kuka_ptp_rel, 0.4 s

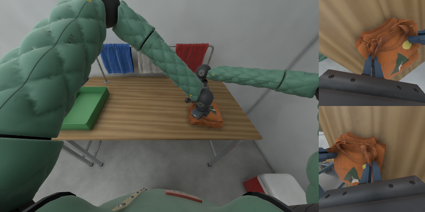R joints 87 53 -99 106 -83 93 -46, 690 -291 78, -30 -6 -95, 94 16 -31, 6. L joints 113 -4 -124 113 -102 42 162, 557 -260 76, 20 -24 -95, 61 -73 31, 5. Torso joints 650. Base. Head 0 46. Camera 144 -6 610, 69 0 -73, 0 -100 0

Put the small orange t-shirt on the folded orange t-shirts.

R: PTP_REL {A1 -0.33, A2 -0.23, A3 -0.10, A4 -0.23, A5 -0.25, A6 -0.32, A7 0.00}
R: GRIP(3.6)
L: PTP_REL {A1 -0.39, A2 -0.02, A3 -0.25, A4 -0.13, A5 -0.50, A6 -0.05, A7 0.17}
L: GRIP(3.2)
